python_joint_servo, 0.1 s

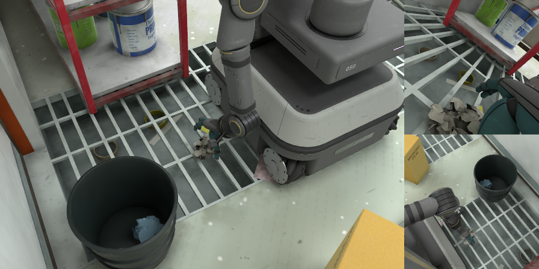R joints 100 90 15 96 68 -56 16, -5 -323 37, -2 -18 -98, -100 0 2, 81, tips 13 -22 97, 18 100 98, 3 101 99. Torso joints 29. Camera 621 -679 939, -56 31 -77, 48 88 0
arm.servo_j([1.742, 1.567, 0.267, 1.674, 1.191, -0.974, 0.280])
arm.gripper.move(0.081)
arm.move_thumb(0.013, -0.022, 0.097)
arm.move_index(0.018, 0.100, 0.098)
arm.move_middle(0.003, 0.101, 0.099)
torso.move(0.029)

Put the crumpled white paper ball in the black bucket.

arm.servo_j([1.730, 1.634, 0.257, 1.585, 1.190, -0.956, 0.266])
arm.move_thumb(0.013, -0.017, 0.100)
arm.move_index(0.018, 0.096, 0.101)
arm.move_middle(0.003, 0.096, 0.102)
